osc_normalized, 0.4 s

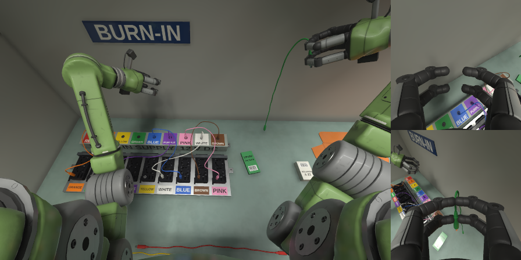R 534 -291 484, 57 60 -56, 74 -68 2, 0, tips 18 -6 130, 18 6 130, -18 10 129, -18 -10 129. L 599 181 312, 65 -41 -64, -53 -85 0, 21, tips 19 18 131, 18 -19 130, -18 -19 130, -18 19 131. Base. Camera 105 1 712, 57 1 -82, 2 -100 0

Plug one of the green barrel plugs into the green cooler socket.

[-0.028, 0.023, 0.155, 0.082, -0.046, -0.056, 0.99, 0.000, 0.000, 0.000, 0.000, 0.000, 0.000, 0.000, 0.000, 0.000, 0.000, 0.000, 0.000, 0.000, 0.000, 0.000, 0.000, 0.000, 0.000, 0.67, 0.000, 0.000, 0.000, 0.000, 0.000, 0.000, 0.000, 0.000, 0.000, 0.000, 0.000, 0.000, 0.000, 0.000, 0.000]
